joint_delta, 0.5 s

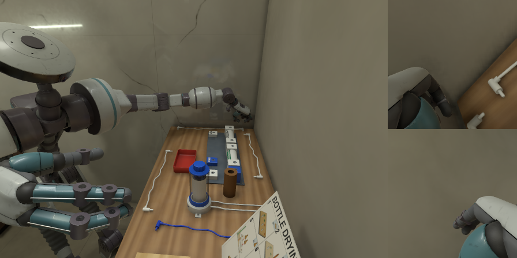R joints 75 34 -4 129 56 -77 96, 685 -141 511, 32 93 -21, 95 -32 1, 119, tips 21 -14 152, 30 130 154, 6 130 155. L joints -14 66 58 67 55 -54 -12, 345 1097 64, -20 30 -93, -83 -55 0, 13, tips 24 -34 134, 26 -82 135, 8 -54 93. Torso joints 413. Base. Camera 967 -279 724, -55 71 -44, 80 60 -1

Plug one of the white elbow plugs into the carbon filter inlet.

L519505427478516556513499t500500500i500500500m501500500 B500500500
